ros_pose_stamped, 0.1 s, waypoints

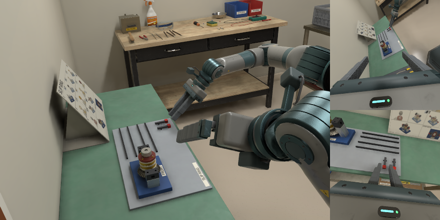R 449 -600 61, 72 -8 -69, -12 -99 0, 29. L 615 22 348, 2 -82 -57, -88 25 -40, 128. Base. Camera 863 439 685, -30 -83 -47, -92 38 -8
right_pose: {position: {x: 0.4489, y: -0.6004, z: 0.0611}, orientation: {x: 0.919, y: -0.055, z: 0.391, w: 0.022}}
right_gripper: {position: 0.0287}
left_pose: {position: {x: 0.6149, y: 0.0223, z: 0.3479}, orientation: {x: 0.460, y: -0.756, z: 0.404, w: 0.233}}
left_gripper: {position: 0.1280}
base: {forward: 0.0000, left: 0.0000, turn_left: 0.000}

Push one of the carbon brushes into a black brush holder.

right_pose: {position: {x: 0.4596, y: -0.6007, z: 0.0305}, orientation: {x: 0.919, y: -0.055, z: 0.391, w: 0.022}}
left_pose: {position: {x: 0.6148, y: 0.0228, z: 0.3480}, orientation: {x: 0.460, y: -0.755, z: 0.404, w: 0.233}}
base: {forward: -0.0002, left: 0.0009, turn_left: 0.000}
